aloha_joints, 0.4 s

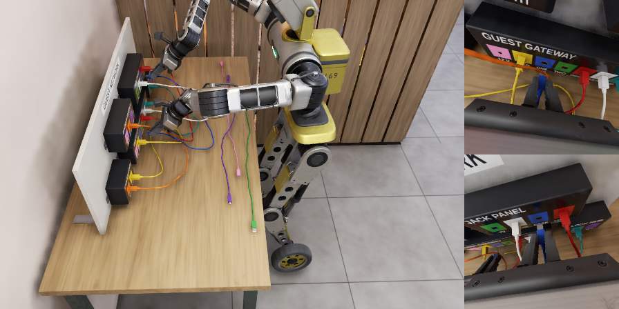R joints 117 36 -124 114 -126 63 -84, 541 -157 186, 70 -7 -71, -9 -100 0, 14. L joints 96 13 -125 95 -141 55 -75, 558 30 58, 70 -7 -71, -10 -100 0, 14. Torso joints 440. Base. Camera 403 1137 1039, -9 -69 -72, -99 13 0
[1.684, 0.232, -2.183, 1.656, -2.459, 0.967, -1.301, 0.12, 2.033, 0.626, -2.160, 1.983, -2.198, 1.092, -1.457, 0.12, 0.440, 0.000, 0.000, 0.000]

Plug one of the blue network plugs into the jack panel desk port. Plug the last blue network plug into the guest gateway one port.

[1.684, 0.229, -2.182, 1.636, -2.450, 0.954, -1.315, 0.00, 2.033, 0.626, -2.160, 1.983, -2.200, 1.092, -1.456, 0.00, 0.440, 0.000, 0.000, 0.000]
